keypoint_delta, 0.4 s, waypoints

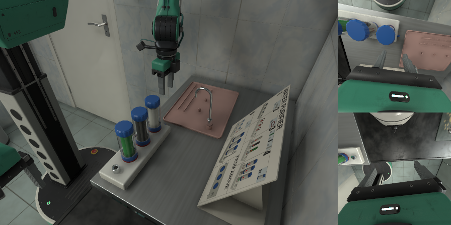R -288 364 172, 0 100 0, -38 0 -93, 110. L -13 395 633, -2 100 0, 50 0 87, 48. Base. Camera 1429, 0 63 78, 100 1 0

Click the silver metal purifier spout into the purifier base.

R499500500501500500501500500 L539498509451500505544500489 B500500500
